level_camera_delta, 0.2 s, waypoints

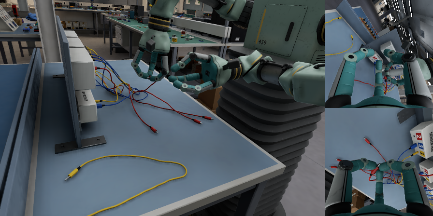R -27 216 613, -13 99 -5, -80 -8 60, 6, tips 0 -14 132, 7 5 131, -8 6 131. L 49 170 515, -95 10 -30, -10 -99 -3, 27, tips 0 21 147, 19 -10 147, -18 -11 147. Base. Camera 384, 4 46 89, 100 -8 0

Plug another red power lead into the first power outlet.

R476486510492539502494t500508495i497493496m504494496 L482500561500500500499t500501499i500500500m499500500 B500500500
